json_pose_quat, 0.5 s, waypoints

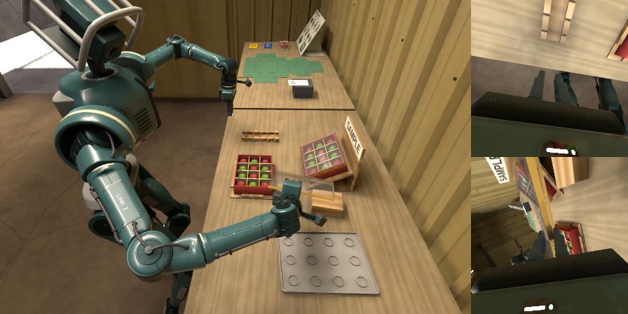R 562 -238 152, 35 83 -43, -18 -39 -90, 17. L 420 297 140, -1 -1 -100, -24 -97 1, 20. Base. Camera 350 -798 746, 6 78 -62, 99 -11 -4
{"right": {"position": [0.562, -0.238, 0.152], "rotation": [0.526, -0.826, 0.176, -0.101], "gripper": 0.017}, "left": {"position": [0.420, 0.297, 0.140], "rotation": [0.003, 0.992, -0.123, -0.004], "gripper": 0.020}, "base": [0.000, 0.000, 0.000]}

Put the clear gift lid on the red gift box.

{"right": {"position": [0.561, -0.237, 0.153], "rotation": [0.526, -0.826, 0.175, -0.102], "gripper": 0.010}, "left": {"position": [0.419, 0.297, 0.140], "rotation": [0.004, 0.992, -0.123, -0.003]}, "base": [-0.111, 0.079, -0.072]}
